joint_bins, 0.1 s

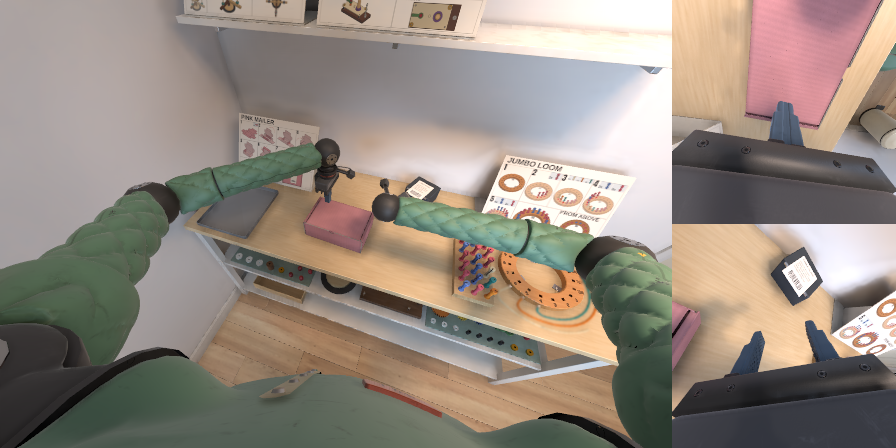R joints 59 37 -86 111 12 -98 42, 772 -153 163, 67 -39 -63, 24 -70 68, 58. L joints 60 36 -73 97 66 -91 -48, 784 133 153, -1 0 -100, -97 25 1, 0. Torso joints 846. Head 8 50. Camera 142 11 800, 62 9 -78, 14 -99 0

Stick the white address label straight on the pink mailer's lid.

133 126 123 116 131 133 113 134 129 128 128 126 129 128 127 0 127 128 128
